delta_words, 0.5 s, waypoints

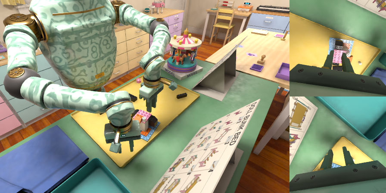R -77 500 329, 0 100 0, -99 0 -14, 31. L 23 461 508, 0 100 -1, -58 -1 -81, 26. Base. Camera 598, -1 62 78, 100 1 0

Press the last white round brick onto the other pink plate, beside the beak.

R left 61 down 44 away 94 ccw 14 L right 89 down 31 away 110 cw 15 open 59 B500500500
